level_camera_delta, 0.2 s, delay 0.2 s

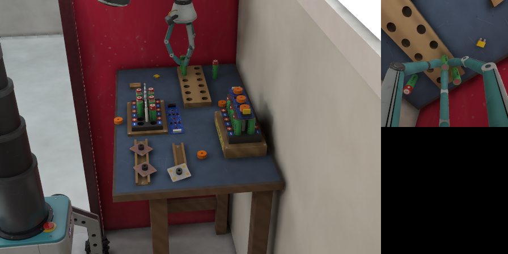R -26 735 1532, 0 100 0, -48 0 88, 14, tips 0 -12 199, 12 7 199, -12 7 200. Camera 804, 0 55 84, 100 1 0

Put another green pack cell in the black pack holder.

R498432494500500500487t500507498i490495496m510494496
